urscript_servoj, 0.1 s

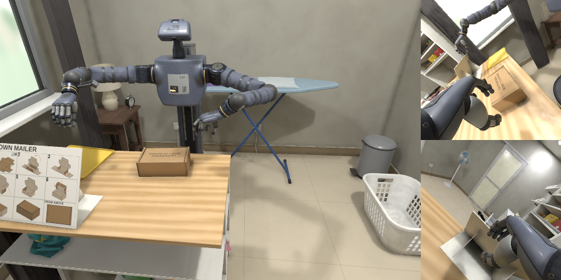R joints 102 62 -91 90 76 -45 21, 676 -327 306, 35 5 -94, 91 23 35, 38, tips 15 20 125, 21 72 125, 4 74 125, -12 73 121, -28 75 109. L joints 68 61 -62 97 123 -68 -57, 503 201 193, 2 -26 -97, -8 96 -26, 51, tips 15 -14 124, 23 -79 125, 6 -80 125, -10 -41 66, -22 -39 60. Torso joints 621. Base. Camera 1597 385 745, -87 -13 -47, -12 99 -3
servoj([1.7822, 1.0763, -1.5856, 1.5735, 1.3241, -0.7889, 0.3721]) # right
rq_move(153) # right
set_thumb([0.015, 0.020, 0.125]) # right
set_index([0.021, 0.072, 0.125]) # right
set_middle([0.004, 0.074, 0.125]) # right
set_ring([-0.012, 0.073, 0.121]) # right
set_little([-0.028, 0.075, 0.109]) # right
servoj([1.1879, 1.0573, -1.0807, 1.6932, 2.1405, -1.1900, -0.9923]) # left
rq_move(121) # left
set_thumb([0.015, -0.014, 0.124]) # left
set_index([0.023, -0.079, 0.125]) # left
set_middle([0.006, -0.080, 0.125]) # left
set_ring([-0.010, -0.041, 0.066]) # left
set_little([-0.022, -0.039, 0.060]) # left
set_torso([0.621])
set_base([0.000, 0.000, 0.0000])

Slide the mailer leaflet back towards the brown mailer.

servoj([1.7808, 1.0409, -1.6158, 1.4398, 1.2846, -0.7049, 0.3920]) # right
rq_move(177) # right
set_thumb([0.015, 0.030, 0.123]) # right
set_index([0.021, 0.068, 0.124]) # right
set_middle([0.004, 0.073, 0.124]) # right
set_ring([-0.012, 0.073, 0.122]) # right
servoj([1.1896, 1.0568, -1.0802, 1.6919, 2.1415, -1.1922, -0.9915]) # left
rq_move(120) # left
set_index([0.024, -0.079, 0.125]) # left
set_little([-0.021, -0.039, 0.060]) # left
set_torso([0.620])
set_base([0.000, 0.000, 0.0004])
